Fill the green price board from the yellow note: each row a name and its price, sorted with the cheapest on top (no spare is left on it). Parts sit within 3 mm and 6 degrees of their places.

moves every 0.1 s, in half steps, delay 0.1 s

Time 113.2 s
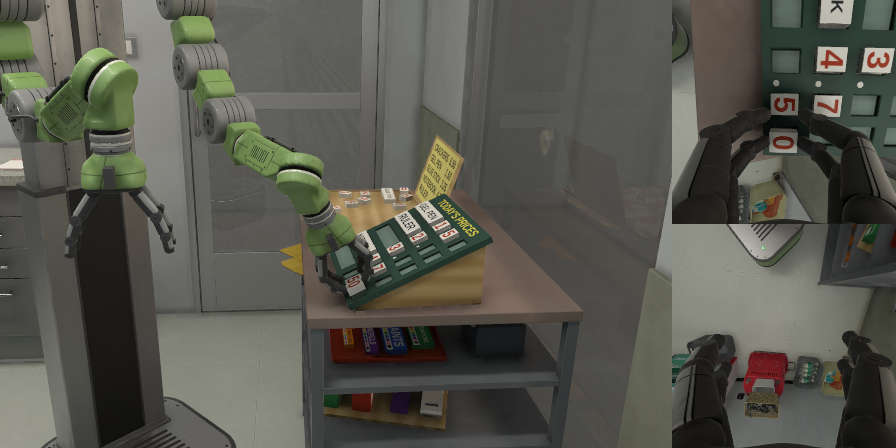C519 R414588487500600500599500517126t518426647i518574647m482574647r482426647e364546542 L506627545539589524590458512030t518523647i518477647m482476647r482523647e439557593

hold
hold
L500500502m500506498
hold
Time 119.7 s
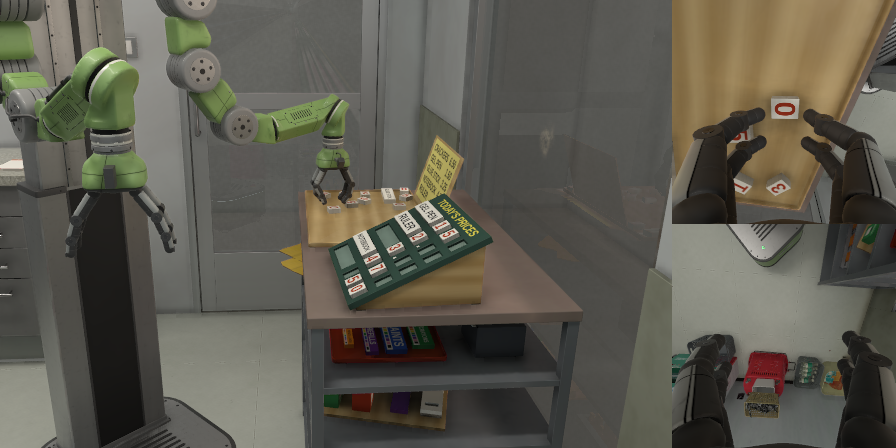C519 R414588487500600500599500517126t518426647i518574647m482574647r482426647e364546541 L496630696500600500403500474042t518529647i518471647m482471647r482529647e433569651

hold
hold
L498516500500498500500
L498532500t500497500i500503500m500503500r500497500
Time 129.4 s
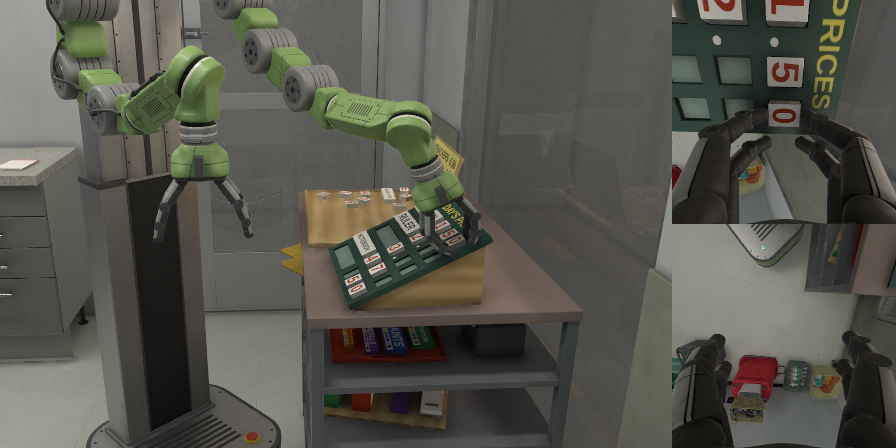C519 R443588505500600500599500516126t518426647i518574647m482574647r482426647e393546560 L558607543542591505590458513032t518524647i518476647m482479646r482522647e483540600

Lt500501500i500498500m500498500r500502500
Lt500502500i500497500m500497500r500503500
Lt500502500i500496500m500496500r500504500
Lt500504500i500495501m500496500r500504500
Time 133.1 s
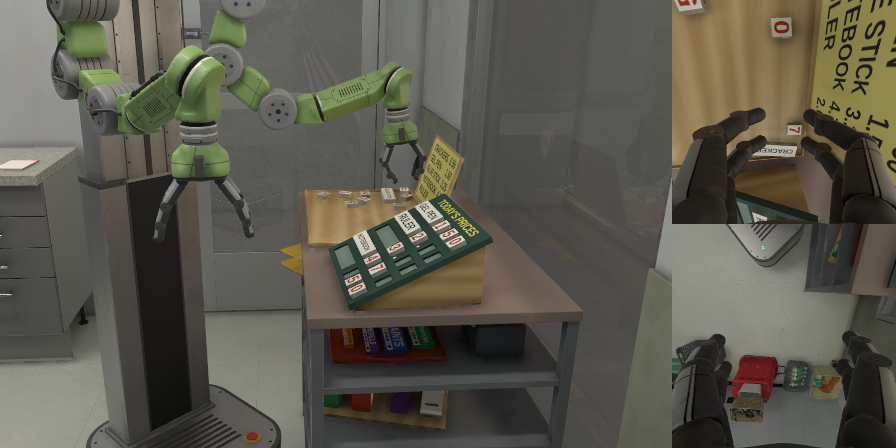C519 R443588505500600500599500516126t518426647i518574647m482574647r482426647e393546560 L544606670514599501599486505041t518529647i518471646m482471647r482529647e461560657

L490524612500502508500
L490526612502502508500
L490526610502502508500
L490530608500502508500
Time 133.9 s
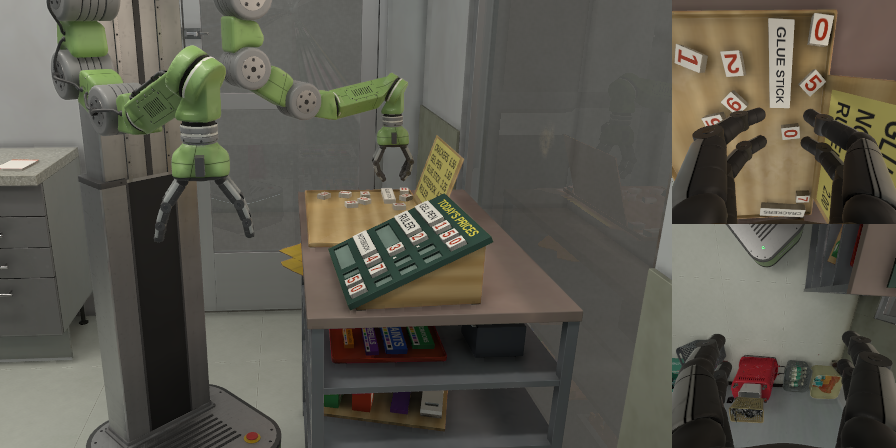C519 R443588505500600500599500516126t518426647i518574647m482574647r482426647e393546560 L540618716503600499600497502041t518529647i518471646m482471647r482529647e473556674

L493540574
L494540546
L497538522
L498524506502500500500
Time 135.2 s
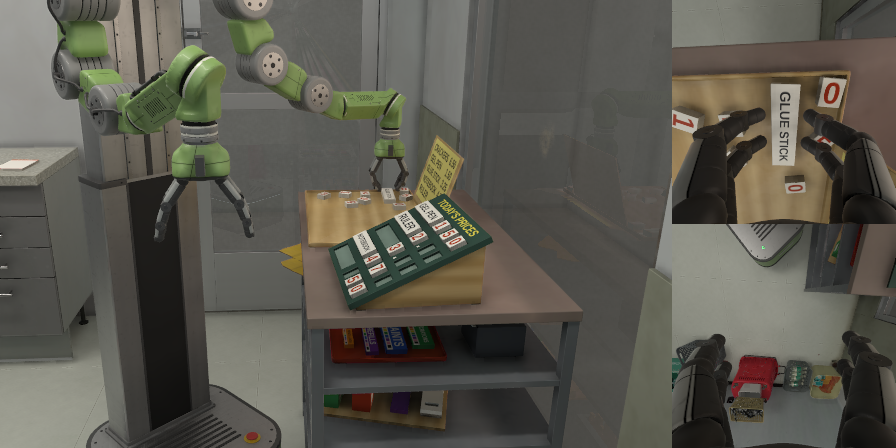C519 R443588505500600500599500516126t518426647i518574647m482574647r482426647e393546560 L539630732500600500600500501041t518529647i518471646m482471647r482529647e479554684

hold
L498516498
L498530498t500497500i500503500m500504500r500497500
L498526498t500495500i500505500m500505500r500495500
L498510500t500495500
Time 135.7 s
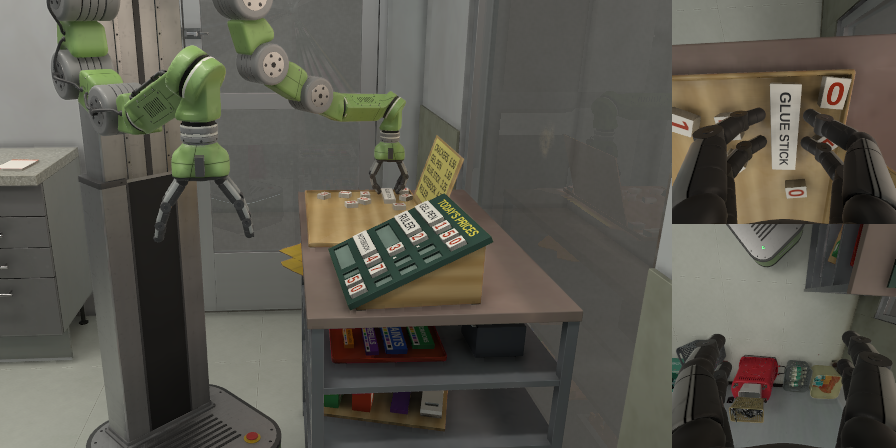C519 R443588505500600500599500516126t518426647i518574647m482574647r482426647e393546560 L539633732500600500600500501040t518528647i518472646m482472647r482528647e480554685

Lt500496499i500506499m500507498r500494499
Lt500488496i500517494m500519493r500483494
L496488500t500481493i500527489m500528488r500473489
L498476500t500483494i500524491m500525490r500475490
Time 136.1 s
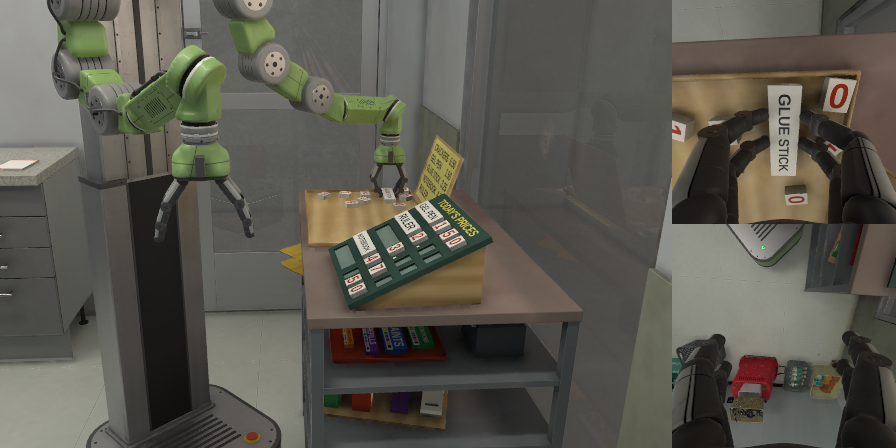C519 R443588505500600500599500516126t518426647i518574647m482574647r482426647e393546560 L539635732500600500600500501031t518523646i518477646m482477646r482524646e480554685

L498460500i500522492m500523491r500476491
L498454498t500485495i500521493m500521492r500478492
L498464500t500486495i500519493m500520493r500480493
Lt500487496i500518494m500519494
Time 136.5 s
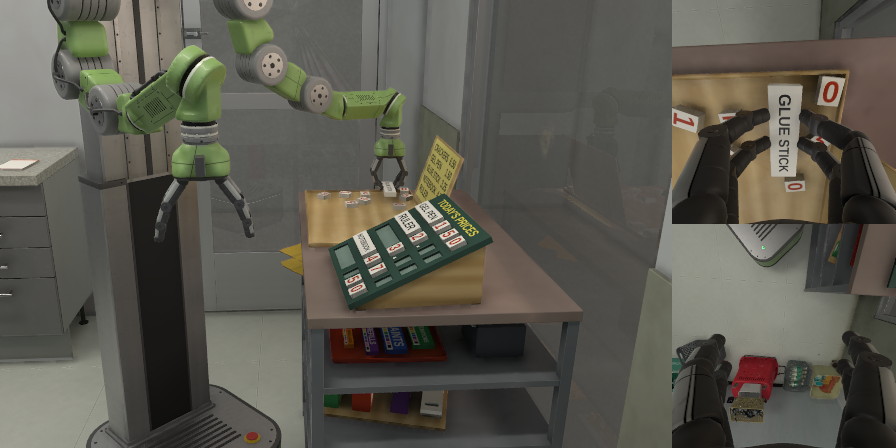C519 R443588505500600500599500516126t518426647i518574647m482574647r482426647e393546560 L539628732500600500600500501029t518523646i518478646m482478646r482523646e479554684

Lt500488496m500518494r500481494
Li500517494r500482494
L498496496i500516495m500517494r500483494
L493490474496500504500t500489496
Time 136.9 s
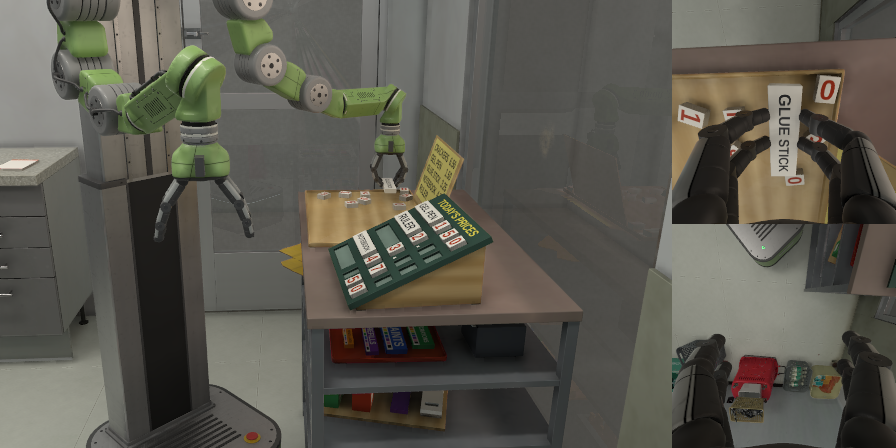C519 R443588505500600500599500516126t518426647i518574647m482574647r482426647e393546560 L539627732500600500600500501029t518523646i518477646m482478646r482523646e479553684

L488482446492500508500m500517495
L485476418490498512500
L481474401490498514500
L478472391494498514500t500488496i500517494m500518494r500482494
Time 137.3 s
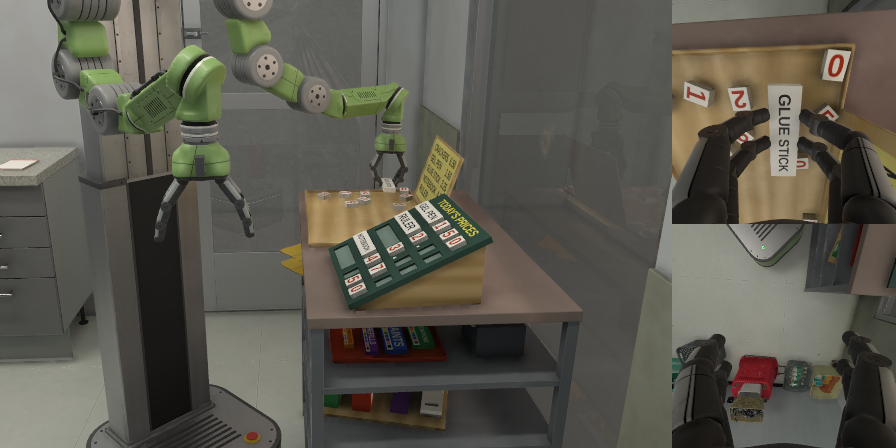C519 R443588505500600500599500516126t518426647i518574647m482574647r482426647e393546560 L537624722495600496600505502030t518523646i518477646m482478646r482523646e478554680

L478472389498496510500
L478474387500496506500
L476476387500498504500
L476476387502498504500
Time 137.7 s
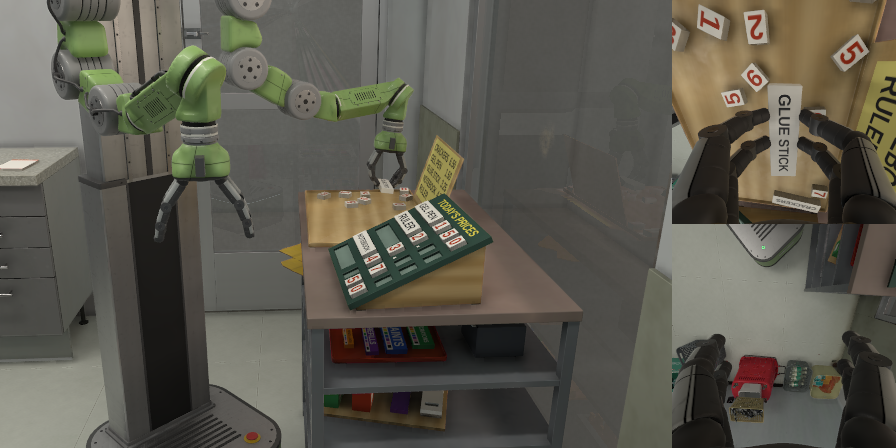C519 R443588505500600500599500516126t518426647i518574647m482574647r482426647e393546560 L533619700488599495599512504029t518523646i518477646m482478646r482523646e471556669

L476476387502496504500
L476478387502496502500
L478480387502498502500
L478482385504498502500
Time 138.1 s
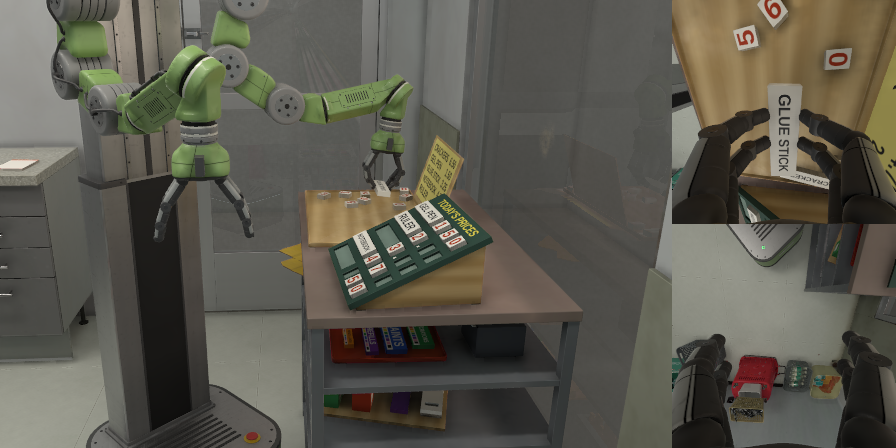C519 R443588505500600500599500516126t518426647i518574647m482574647r482426647e393546560 L529614677487599497599513506029t518523646i518477646m482478646r482523646e463557659

L480482385504498502500e475494473
L480484385504498500500e481494477
L480486387504496500500
L482488385504496500500
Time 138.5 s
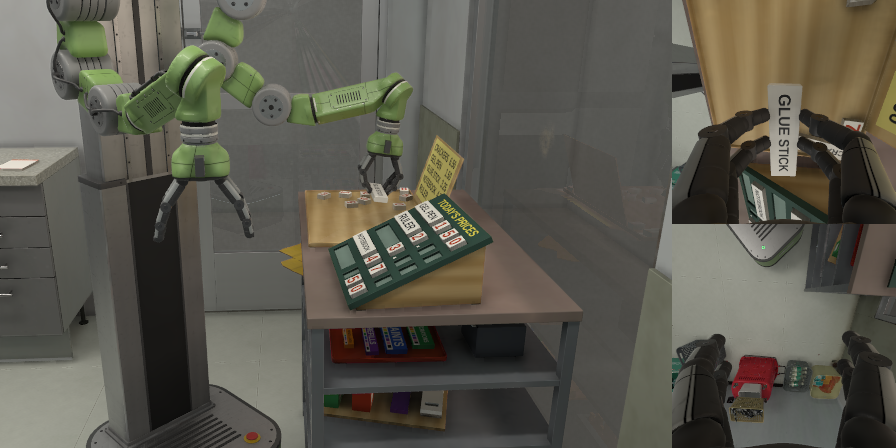C519 R443588505500600500599500516126t518426647i518574647m482574647r482426647e393546560 L525611653487599501599513508029t518523646i518477646m482478646r482523646e457557653

L484488384504498500500
L486490384504498500500
L488494386504498498500
L490498388502498488500
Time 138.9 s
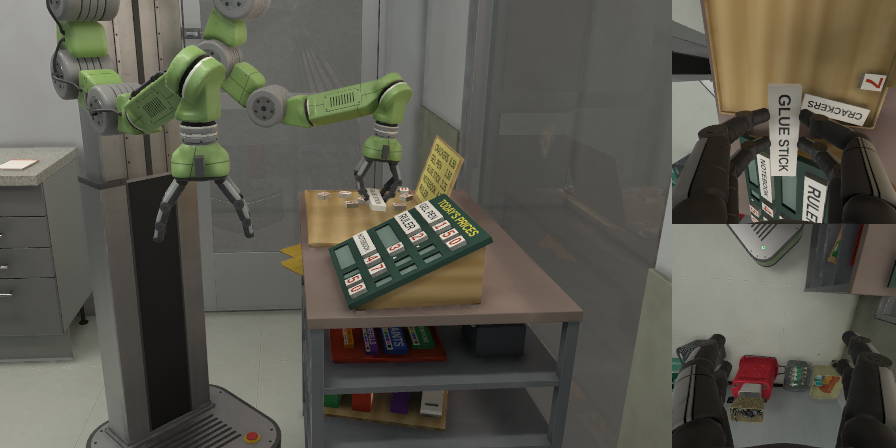C519 R443588505500600500599500516126t518426647i518574647m482574647r482426647e393546560 L522609630487599505599513510029t518523646i518477646m482478646r482523646e457557649

L490502396501498476500
L491504416501498468500
L494504434499498464500
L496508448499500462500
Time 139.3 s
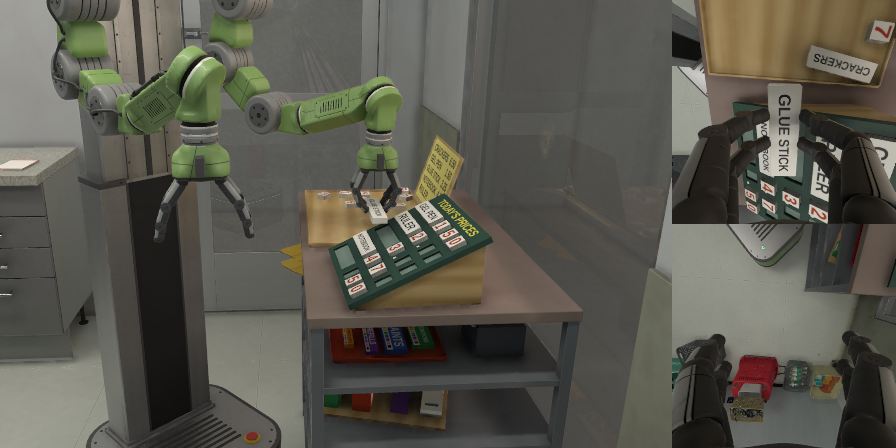C519 R443588505500600500599500516126t518426647i518574647m482574647r482426647e393546560 L521609609500600507599499512029t518523646i518477646m482478646r482523646e456561644

L501510456499500462500
L503514462499502462500
L505520468497502462500
L507526480497502470500t500489497i500516495m500517495r500483495
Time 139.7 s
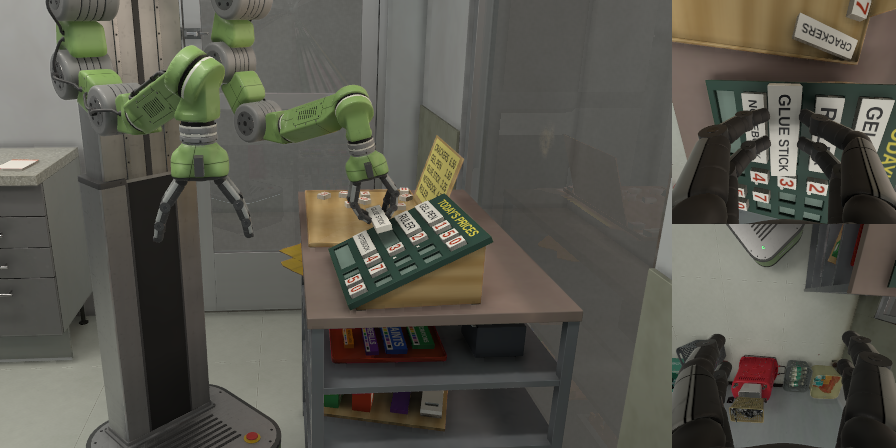C519 R443588505500600500599500516126t518426647i518574647m482574647r482426647e393546560 L522611599527596508595473512029t518523646i518477646m482478646r482523646e449567646

L510528490497500478500
L508520498498500488500
Lm500516495r500484495
Lt500491497i500514496m500514495r500486495
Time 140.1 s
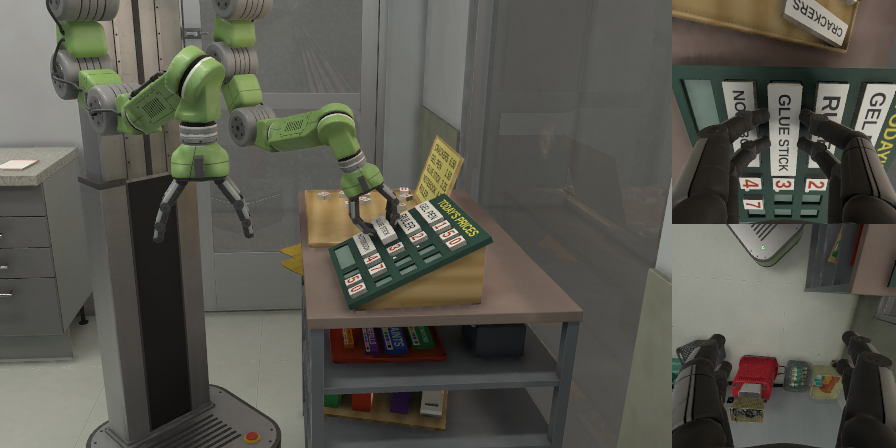C519 R443588505500600500599500516126t518426647i518574647m482574647r482426647e393546560 L524616596542591506590458512030t518523646i518477646m482478646r482523646e446570648

Lt500492497i500512496m500513496r500487496
Li500511497m500512497r500488497
Lt500493498
Lt500491498i500513497m500513496r500487496
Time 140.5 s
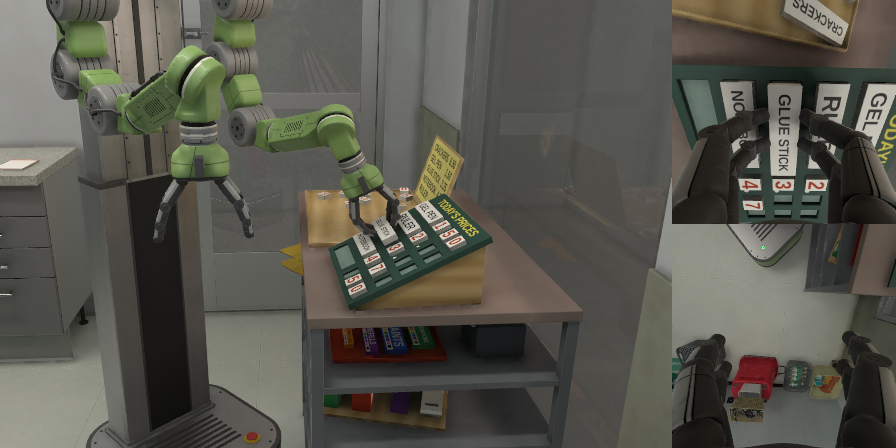C519 R443588505500600500599500516126t518426647i518574647m482574647r482426647e393546560 L524616596542590506590457512030t518523646i518477646m482477646r482523646e445570649

L500500504t500491497i500513496m500514495r500486495
hold
Lt500493497i500511496m500512496r500488496
Lt500493498i500511497m500511497r500489497
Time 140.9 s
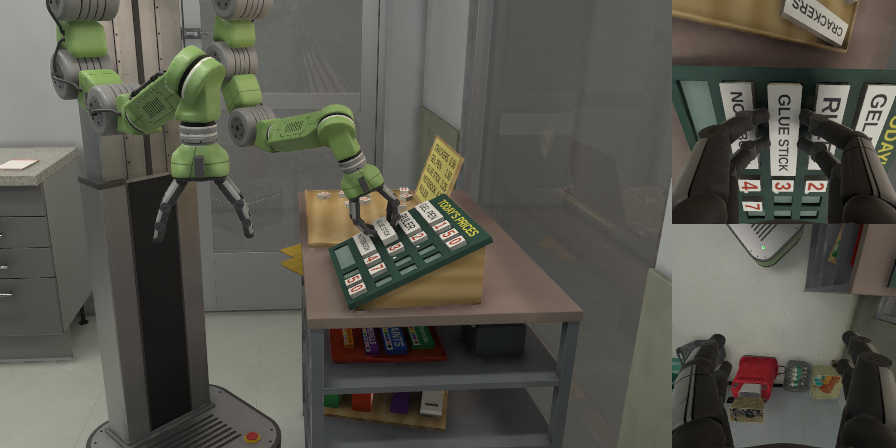C519 R443588505500600500599500516126t518426647i518574647m482574647r482426647e393546560 L525617597542591506590457512030t518523646i518477646m482477646r482523646e445570649

Lt500492498i500512496m500513496r500488496
L498500502t500489496i500517494m500518494r500483494
L502504502t500488496
L504506502t500489497i500516495m500517495
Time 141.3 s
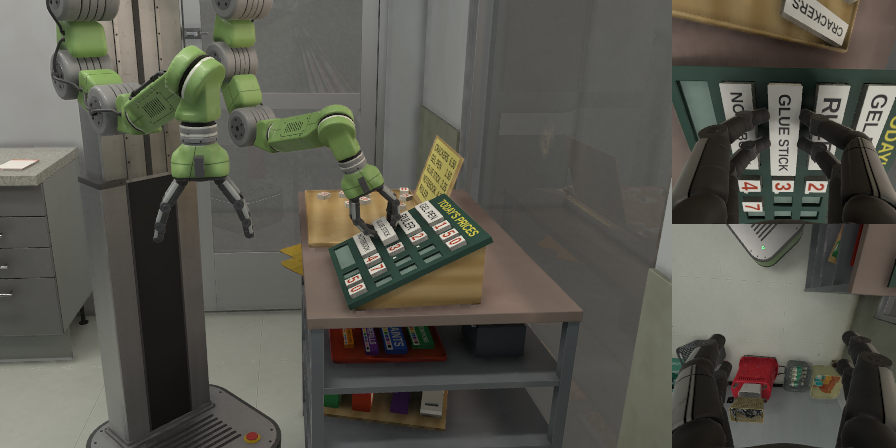C519 R443588505500600500599500516126t518426647i518574647m482574647r482426647e393546560 L525617597542591506590457512030t518523646i518477646m482477646r482523646e445570649

L506508502r500484495
L504506502
Lt500491497i500514495m500515495r500485495
Lt500492497i500513496m500513496r500487496
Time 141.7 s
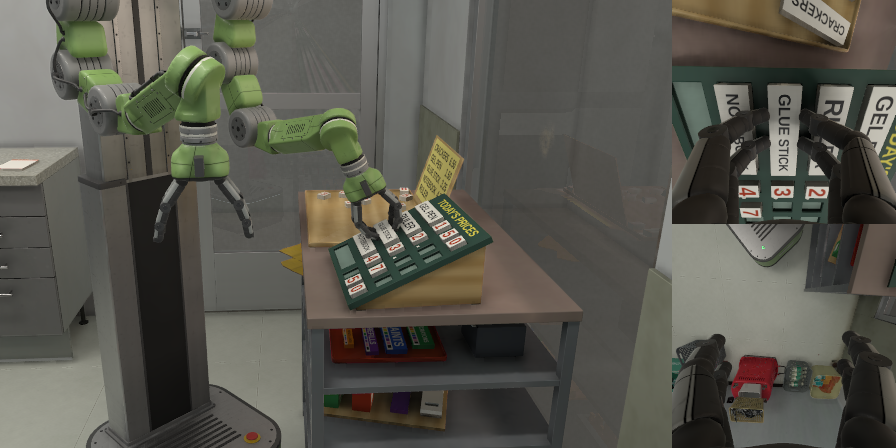C519 R443588505500600500599500516126t518426647i518574647m482574647r482426647e393546560 L526619597542591506590458512030t518523646i518477646m482477646r482523646e446570648

Li500511496m500512496r500488496
Lt500493498i500511497r500489497
Lt500496499i500506498m500506498r500494498
L498500502t500500501i500501500m500501500r500499500
Lt500501500i500499500m500499500r500501500
Lt500501500i500498500m500498500r500501500
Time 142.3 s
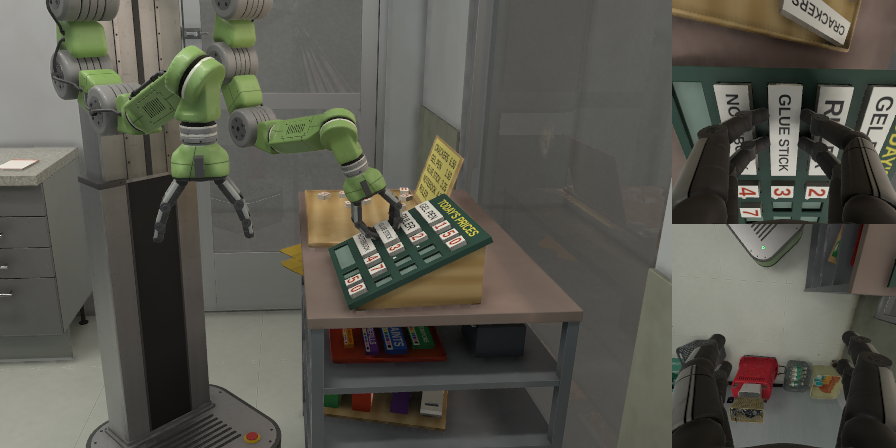C519 R443588505500600500599500516126t518426647i518574647m482574647r482426647e393546560 L526619597542591506590457512032t518524647i518476646m482477646r482525646e446570648

Lt500502499i500498500m500498500r500502500
Li500498500m500498500
Lm500498500
hold
L498498500t500502500i500497500m500496500r500503500
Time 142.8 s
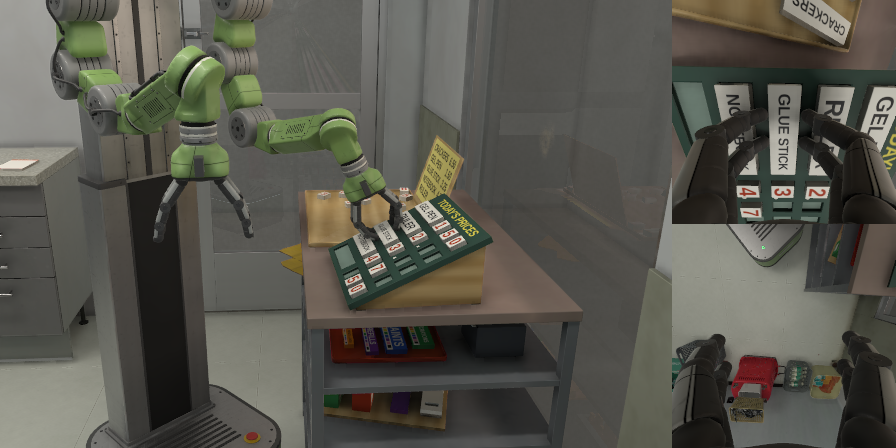C519 R443588505500600500599500516126t518426647i518574647m482574647r482426647e393546560 L526619597542591506590457512037t518527646i518474646m482474646r482526646e446570649

L496496500m500496501r500504500
L492490500i500498500m500497500r500503500
L488478500
L488468506500500508500t500499501m500501500r500499500
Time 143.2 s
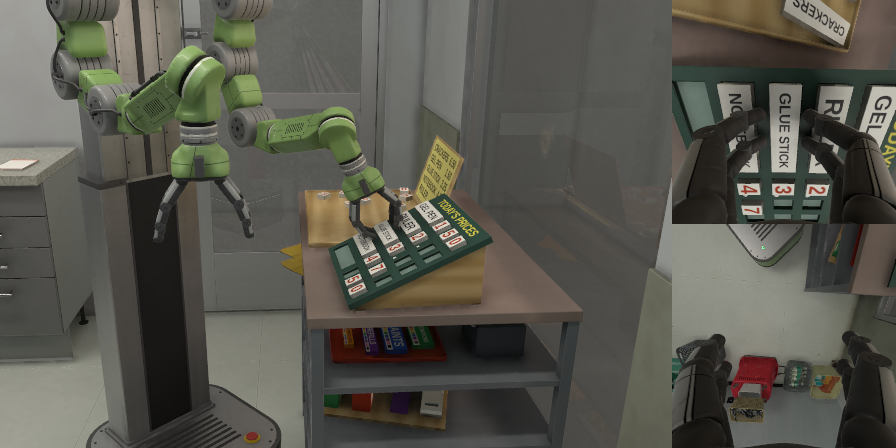C519 R443588505500600500599500516126t518426647i518574647m482574647r482426647e393546560 L525617597542591506590458512041t518528646i518471646m482471647r482529646e445570649

L493464516501500522500t500493498i500512497m500513497r500488497
L501468528501500534500t500499500i500501500m500502500r500498500
L507474534501498538500t500496499i500505499m500506499r500494499
L509480542501498538500t500485496i500519494m500519494r500481494
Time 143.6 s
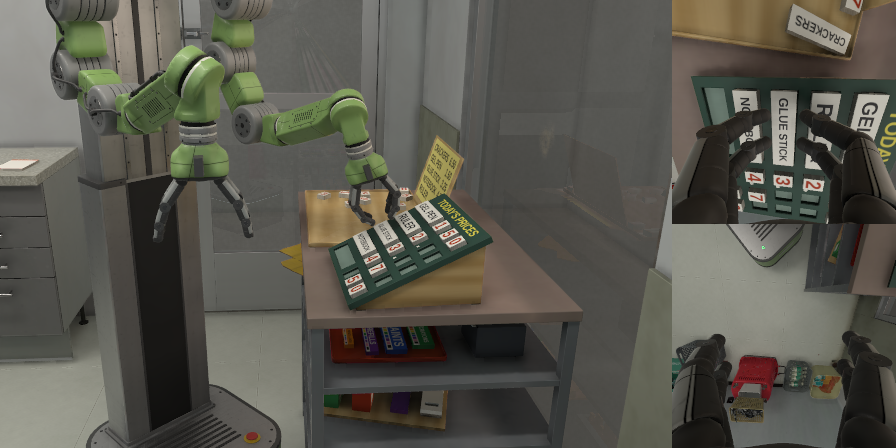C519 R443588505500600500599500516126t518426647i518574647m482574647r482426647e393546560 L523611600527596506595473512033t518525645i518476645m482477645r482524645e448568647

L510484546501498538500t500499500i500502500m500503500r500497500
L508486556499500538500t500505502i500494502m500493502r500506502
L508486570499500538500i500488504r500512504
L507488588497500532500
